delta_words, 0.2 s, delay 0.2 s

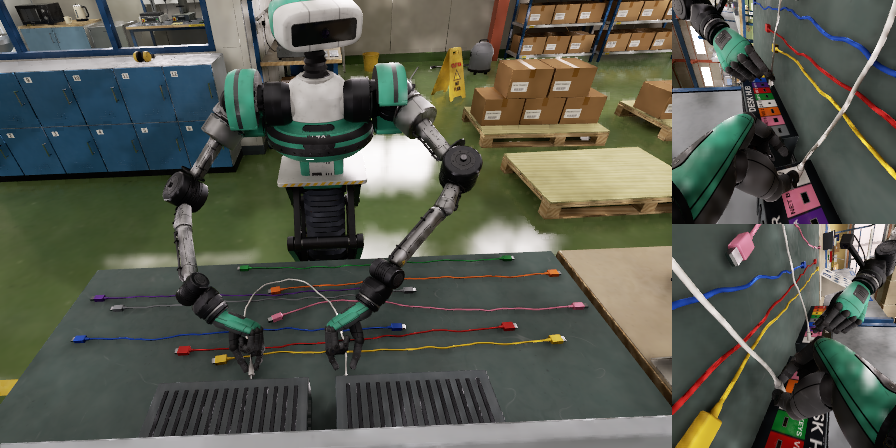R -223 756 492, 13 73 -67, 98 -1 18, 1, tips 15 36 124, 16 58 125, 7 45 63, -10 43 56, -22 41 51. L -6 731 476, 1 70 -71, 100 -1 1, 11, tips 16 -28 124, 15 -65 125, 7 -43 74, -10 -40 66, -21 -39 60. Base. Camera 795, -2 59 81, 100 3 0

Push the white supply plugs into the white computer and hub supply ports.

R right 21 up 3 near 27 tipaway 1 cw 9 close 1t501511496i502489496m500500501r500500500l501499501 L right 0 open 1t500500500i500500500m500500500r500500500l500500500 B500500500
